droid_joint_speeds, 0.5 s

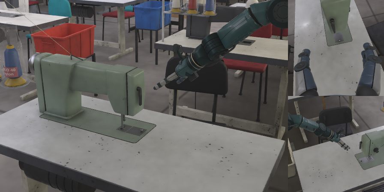R joints -105 104 72 60 109 -5 -10, 618 125 237, 73 -8 -68, -16 -98 -6, 106, tips 0 -64 122, 10 63 123, -10 63 123. Torso joints 815. Camera 90 1220 685, 46 -80 -38, -87 -49 -1

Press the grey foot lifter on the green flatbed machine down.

[0.01, -0.01, 0.00, 0.00, 0.00, -0.01, 0.00, 0.00, 0.000, 0.000, 0.000, 0.000, 0.000, 0.000, 0.000, 0.000, 0.000, 0.000]
